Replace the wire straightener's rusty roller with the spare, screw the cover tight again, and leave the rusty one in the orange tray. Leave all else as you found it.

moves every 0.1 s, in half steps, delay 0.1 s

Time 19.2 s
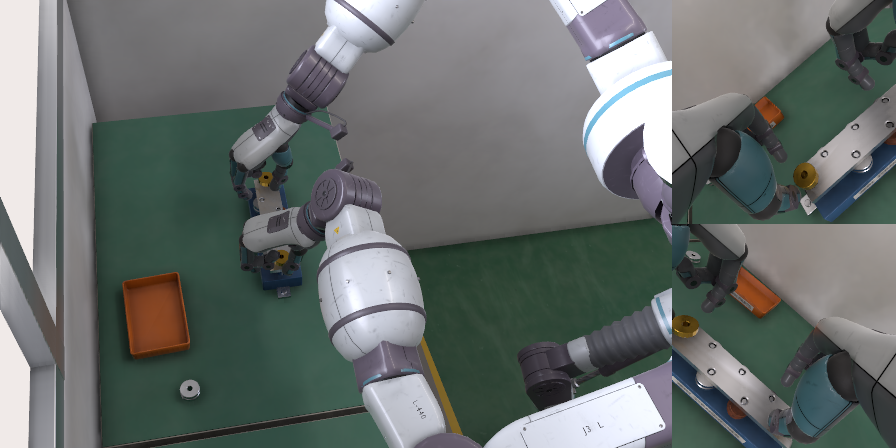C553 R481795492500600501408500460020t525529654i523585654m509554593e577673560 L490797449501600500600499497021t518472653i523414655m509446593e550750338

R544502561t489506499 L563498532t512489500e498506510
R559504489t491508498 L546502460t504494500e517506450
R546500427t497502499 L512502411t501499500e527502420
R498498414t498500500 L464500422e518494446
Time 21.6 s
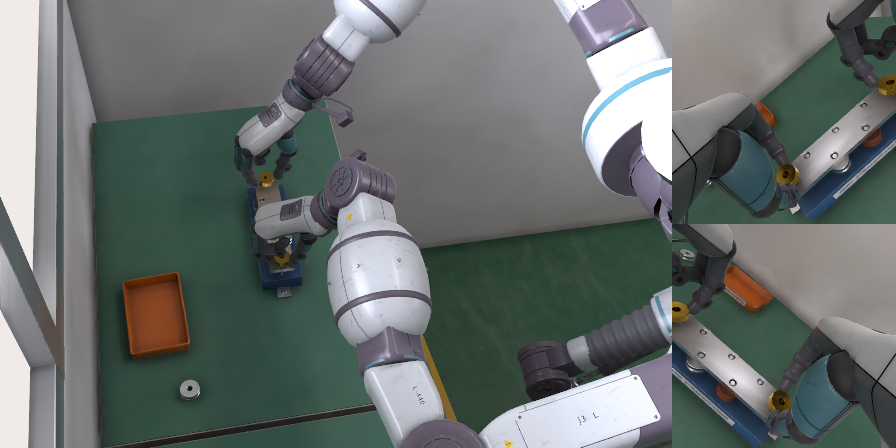C553 R484795498497600498408496460016t521529653i524576655m509554593e584678569 L495796453496600500600504497013t521468653i524423655m509446588e549751339

Rm500500496 L502500502
Rt500508499i501491498m500500496 Lm500500496
Rt500509498i501490497m500500496
R500500502t501511498i502489497m500500496 L500498502m500500496
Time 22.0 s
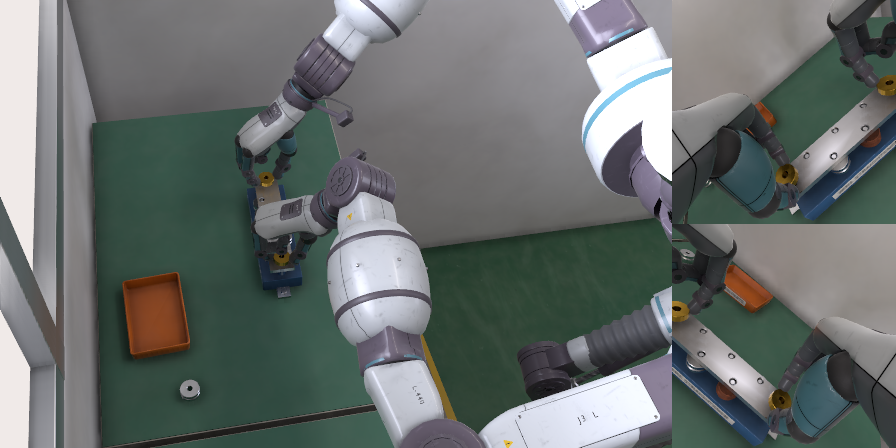C553 R484795498497600498408496460014t521531653i524576655m509554587e584678570 L495796454496600500600504497013t520467653i524423655m509446583e549751339

R500496500t500512497i502488496m500500496 L500496500
R500492500m500500496 L500492500
R500488500m500500496 L500488500t503489498m500498499
R500488500m500501497 L502490500
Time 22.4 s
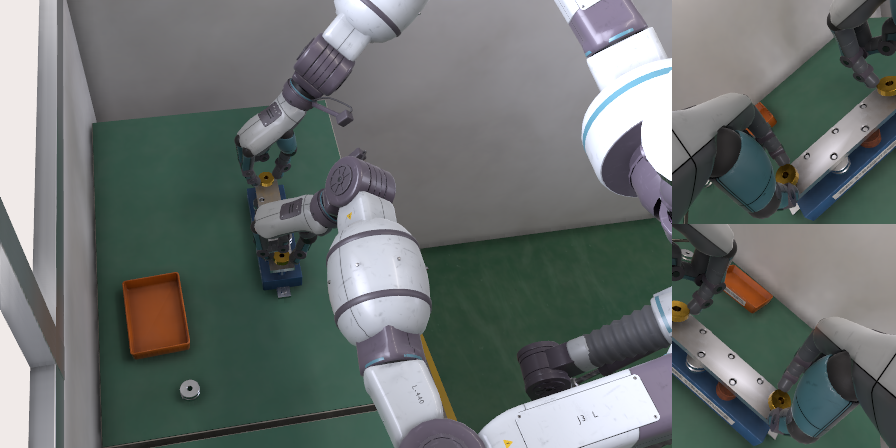C553 R484794498497600498408496460013t521531653i524576655m509554582e584678570 L495795454497600500600503497013t520468653i524423655m509446580e549750339

hold
Rt501505500i500497500m500501499
Rm500501501 L498500500
Ri500498500m500500502
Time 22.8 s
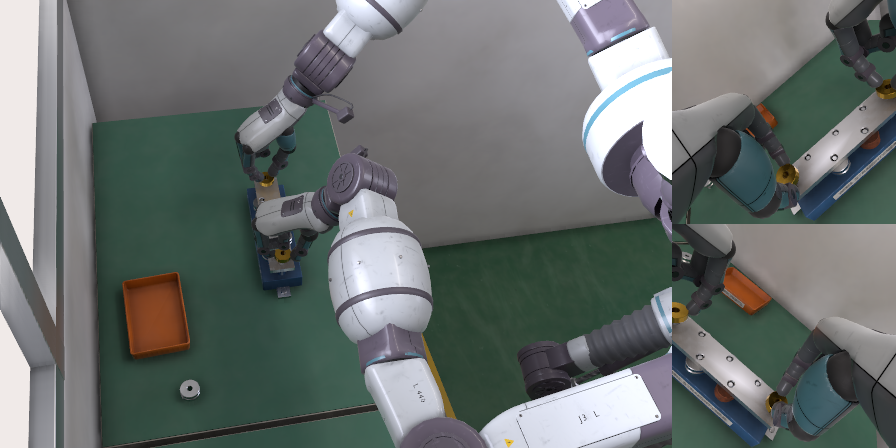C553 R484793498496600498408496460002t521540651i525569653m509555579e585677569 L495794454496600500600504497014t521468653i524423655m509444579e549750339

Rt501503500i501495499
R500500500t501505499i501494498
Rt501506499i501493498m500500499
Ri501492498
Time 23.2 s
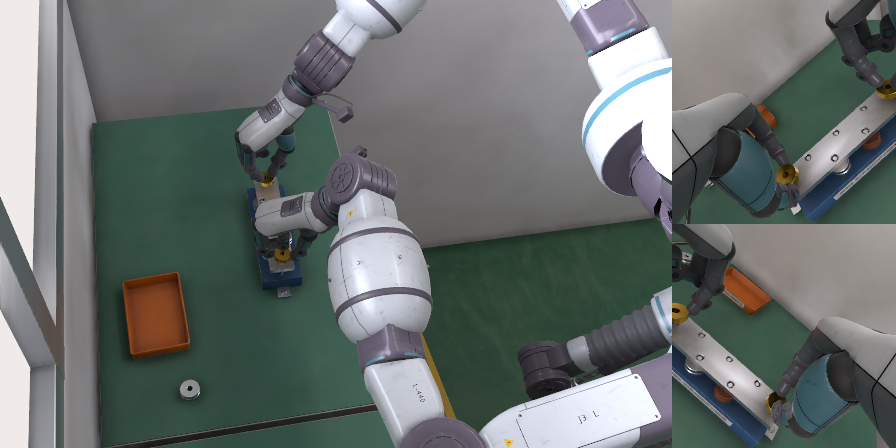C553 R484792498497600498408496460000t521542652i525568653m509555581e585676569 L495794454496600500600504497014t521468653i524423655m509444579e549750339

Rt501504499i501494498
R500500500t501500500i501498500
Rt501499500i500499500m500500502
Rm500500503
Rm500500504
hold
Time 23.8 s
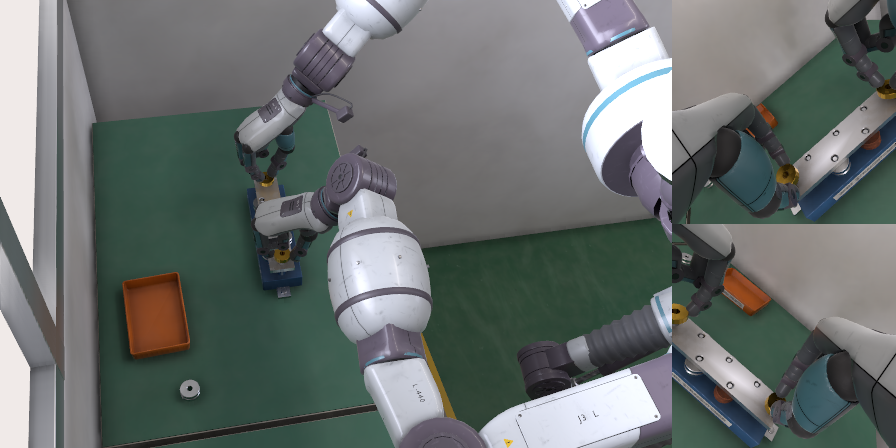C553 R484792498496600498408496460000t522541652i525567654m509555583e585676569 L495794454496600500600504497014t521468653i524423655m509444579e549750339

R500502500t500499500i500501500m500500502
R502504500t500495501i499508501m500499504
R502506500t500491501i498516501m500500507
Rt500490501i498517501m500500507 Lt503488497i501511497
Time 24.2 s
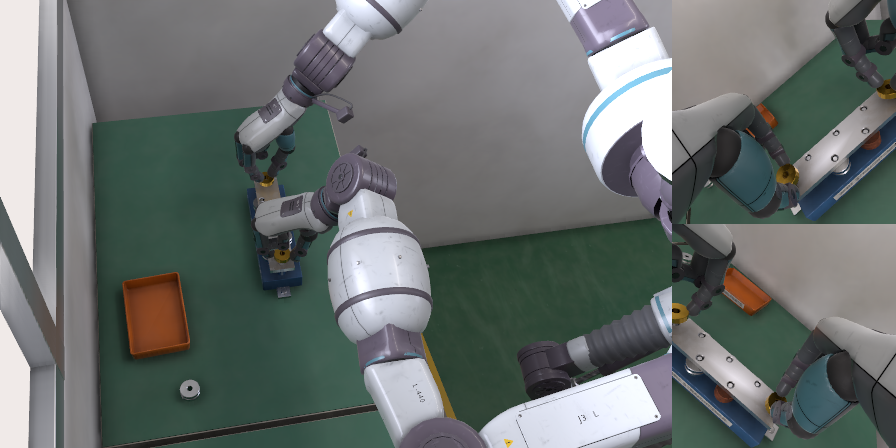C553 R484792498496600498408496460002t522540652i524571654m509554586e585676569 L495794454496600500600504497014t521468653i524423655m509444579e549750339

Rt499489501m500499504
R500502500t499491501m500500502
R500504500500500498500t500496501
R500514500503500494500t500500501
